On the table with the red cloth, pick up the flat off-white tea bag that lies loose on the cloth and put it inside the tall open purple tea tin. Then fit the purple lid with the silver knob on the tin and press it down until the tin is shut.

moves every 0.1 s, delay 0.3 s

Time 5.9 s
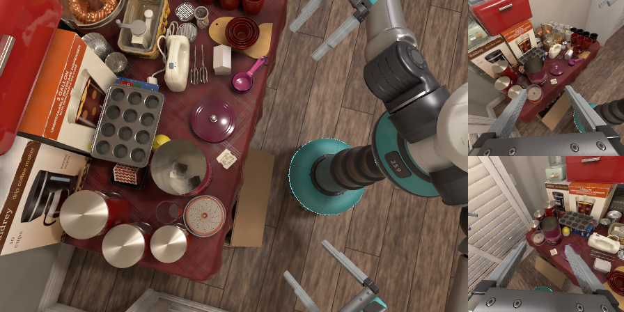C582 R534648330435556449462534586080e587674389 L531653225451566558580507560080e603663171

hold
R500502500 L500502500
R500507500e500507500 L500507500e500507500
R500514500e499514500 L500514500e499515500
R500520500e501520500 L500521500e500520500
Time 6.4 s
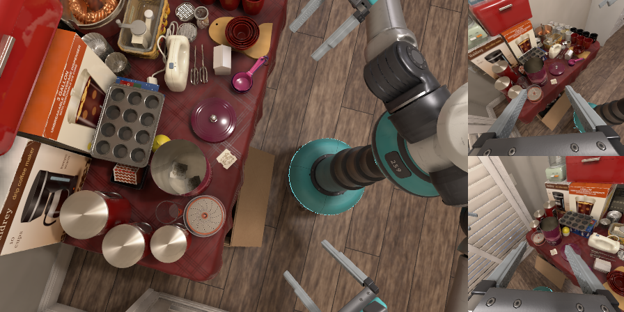C582 R534648330435556449462534586080e587674389 L531653225451566558580507560080e603663171

R500525500e503525499 L500525500e502523499
R500525500e502524499 L500524500e501523500
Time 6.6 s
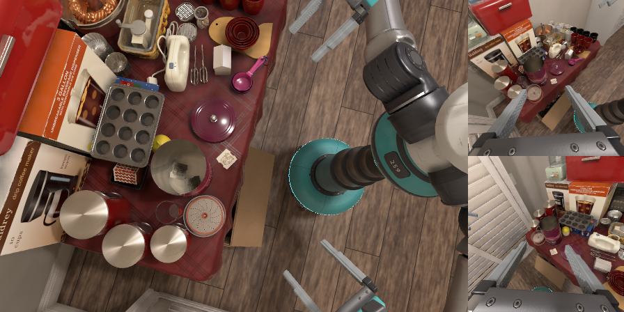C582 R534651330435556449462534586080e588676389 L531656225451566557580507560080e603664171

R500523500e501523500 L500522500e500522500
R500522500e500522500 L500522500e500522500
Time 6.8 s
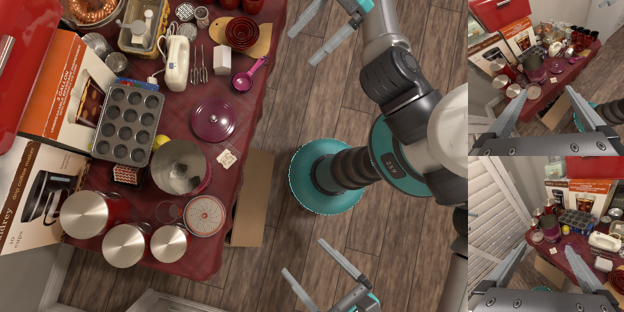C582 R534656330435556449462534586080e588680389 L531661225451566558580507560080e603669171

R500520500e499520500 L500521500e500521500
R500519500e499519500 L500519500e500519500
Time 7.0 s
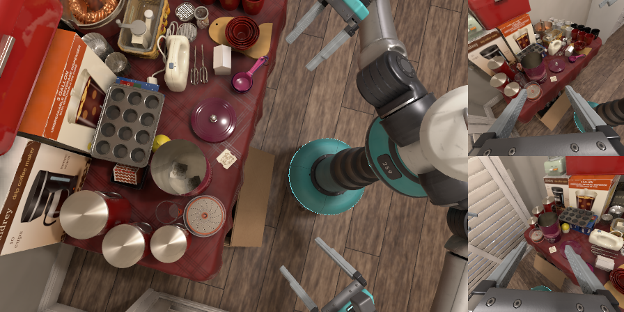C582 R534661330435556449462534586080e588686389 L531666225451566558580507560080e603674171

R500519500e500519500 L500519500e500519500
R500520500e501520500 L500520500e500520500
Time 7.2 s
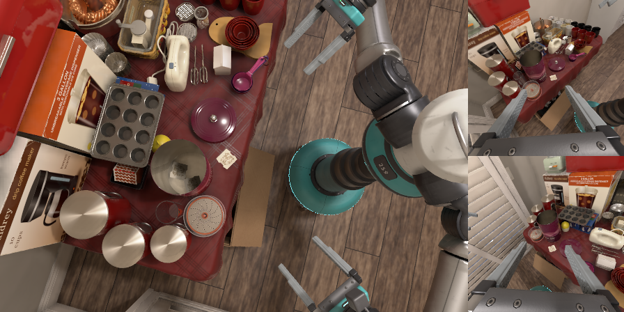C582 R534666330435556449462534586080e588691389 L531671225451566558580507560080e603679171

R500519500e500519500 L500519500e500519500
R500518500e499518500 L500518500e499518500
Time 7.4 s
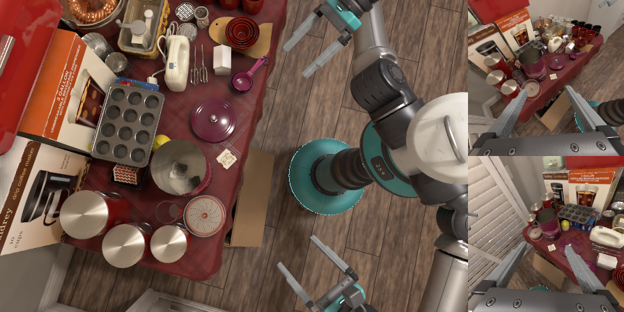C582 R534671330435556449462534586080e588695389 L531676225451566558580507560080e603684171

R500515500e498515501 L500515500e499516500
R500511500e496511502 L500511500e497513501
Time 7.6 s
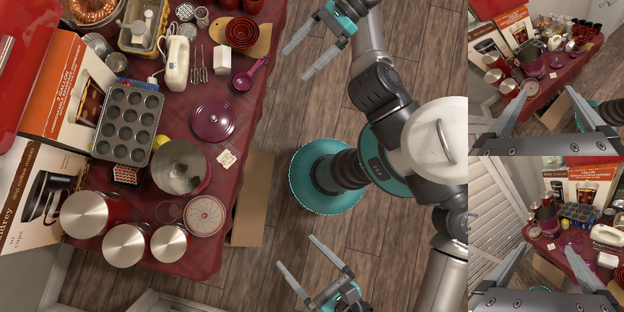C582 R534675330435556449462534586080e588700389 L531680225451566558580507560080e603688171

hold
hold
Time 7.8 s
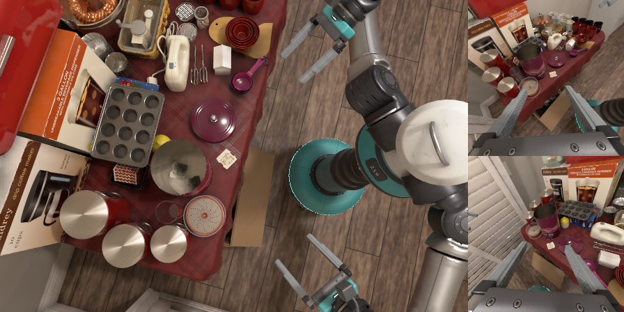C582 R534679330435556449462534586080e588704388 L531684225451566558580507560080e603692171

hold
hold
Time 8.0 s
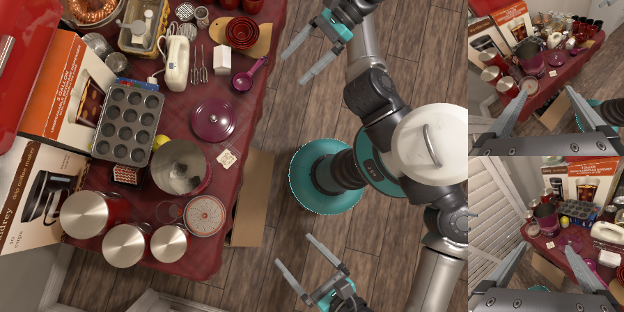C582 R534681330435556449462534586080e588707389 L531686225451566558580507560080e603695171

hold
R490502498501499500500
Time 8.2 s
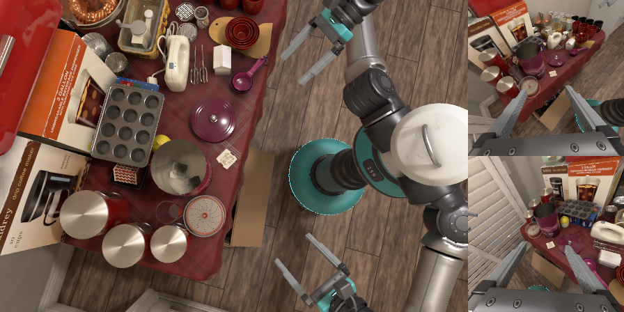C582 R534681330435556449462534586080e587706389 L531685225451566558580507560080e602695171

R478503496502498500495
R466505493503497500500
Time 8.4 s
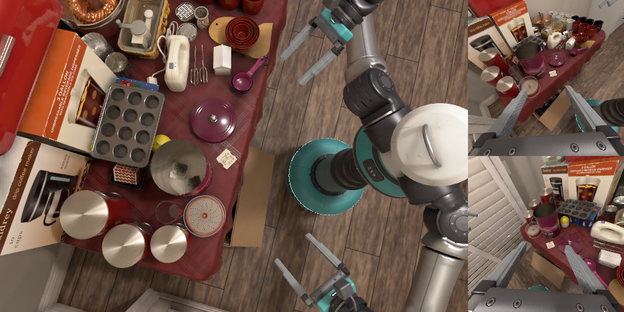C582 R534681330435556449462534586080e587707389 L531686225451566558580507560080e602696171

R458509490504496500494
R454514487505495500500
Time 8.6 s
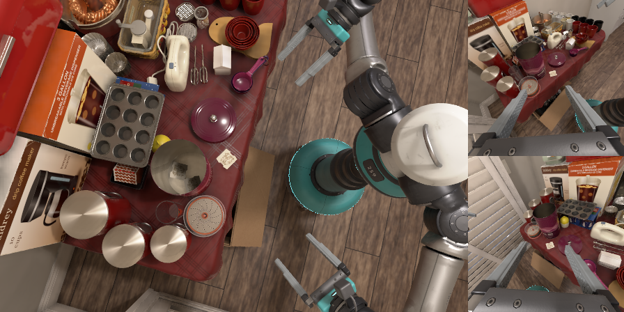C582 R531681329436557449461533586080e587706389 L531686225451566558580507560080e603696171

R455519486505495500497e478490500
R460525485506494501500
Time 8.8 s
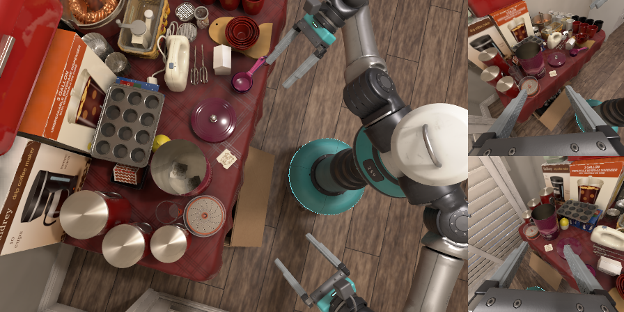C582 R523682328437558448459531586072e584704390 L531686225451566557580507560080e603696171

R464530483506493501500
R471537482507493500500
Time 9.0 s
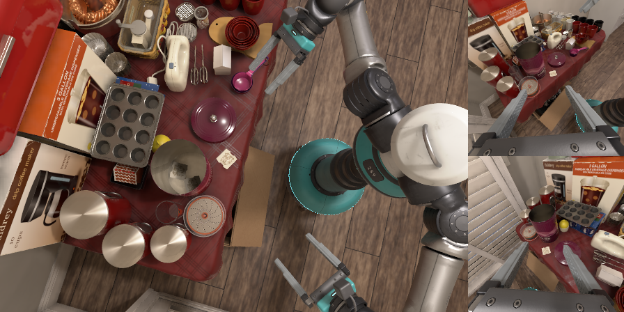C582 R513686325440561448455528585069e579701390 L531686225451566557580507560080e603696171

R478542482507493500497
R486545482507492501500
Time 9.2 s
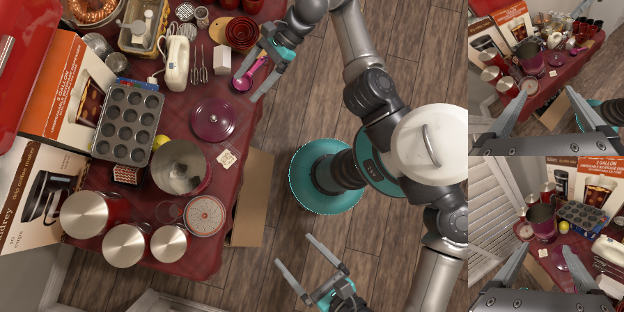C582 R504692321442563448451524584069e575699390 L531686225451566557580507560080e603696171

R493548482507492501500e493497498
R499549482507493500500e492499498
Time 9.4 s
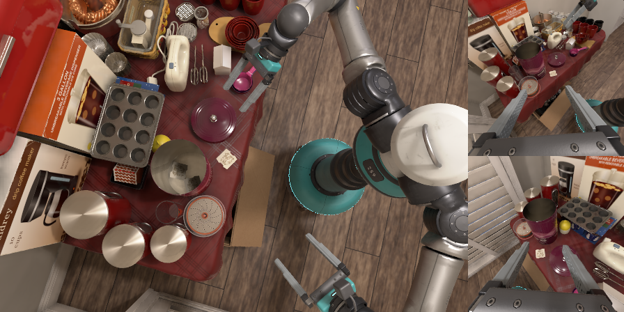C582 R498701317446566449447520582066e571697390 L531686225451566557580507560080e603696171

R503549483507493500500e492498498
R507549484507493500500e491495498
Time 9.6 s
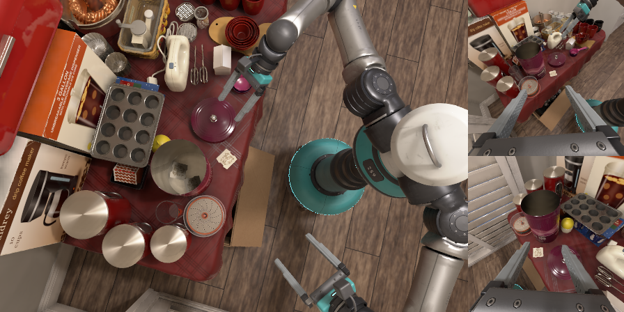C582 R495711313448569449441515580066e570695389 L531686225451566557580507560080e603696171

R510549484507493500500e489497497
R512548485506493500500
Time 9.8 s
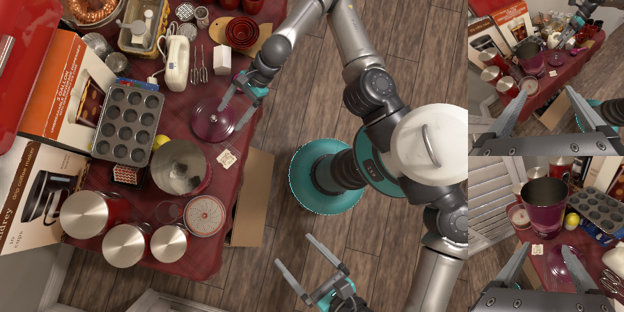C582 R495722309451572450437511577066e568695389 L531686225451566557580507560080e603696171

R511545486506494500500
R510538489505495500500
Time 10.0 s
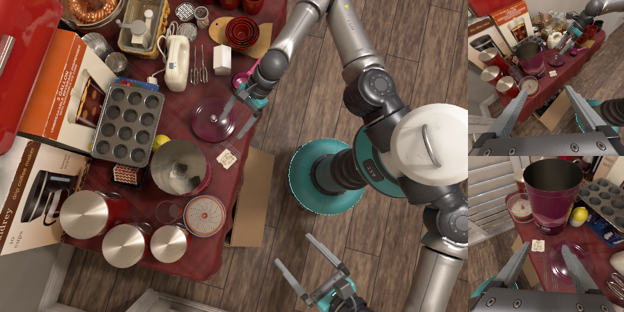C582 R497733306454575452433507574066e566694389 L531686225451566558580507560080e602696171

R507528491503496500500
R504517495502498500500
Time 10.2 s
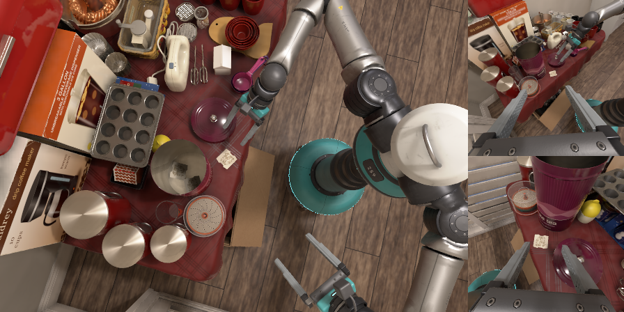C582 R499744302456577453429503571066e563693388 L531686225451566558580507560080e603696171

R502508498
R501503499
